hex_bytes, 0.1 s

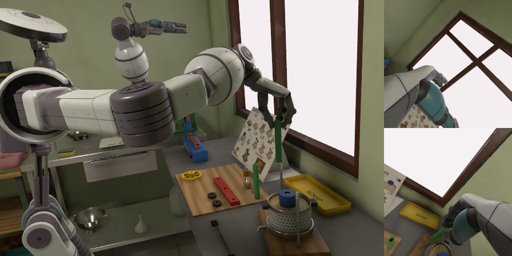R 255 278 1000, 3 100 -3, 99 -3 10, 6, tips 21 45 153, 34 66 153, 9 78 155. L -54 -90 1429, 92 17 -36, -36 -3 -93, 119, tips 21 14 152, 30 -130 154, 6 -130 154. Base. Camera 631, -3 26 97, 99 11 0

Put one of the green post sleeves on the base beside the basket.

7EE80281D800800800FFF800800800800800800800800800800800800800800800000800800800800800800800800800800800800
